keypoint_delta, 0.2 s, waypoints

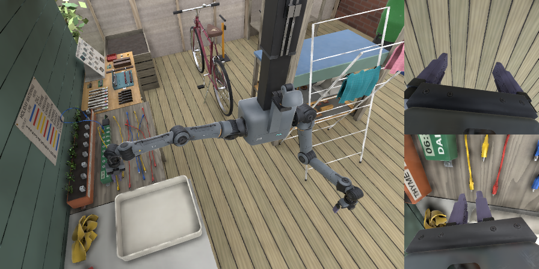R -579 1085 691, -20 97 -16, 86 25 44, 21. L 807 1534 662, 0 100 0, 98 0 21, 94. Base. Camera 1976, -6 74 67, 100 9 0

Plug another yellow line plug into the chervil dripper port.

R500500499499500500499501500 L500500500
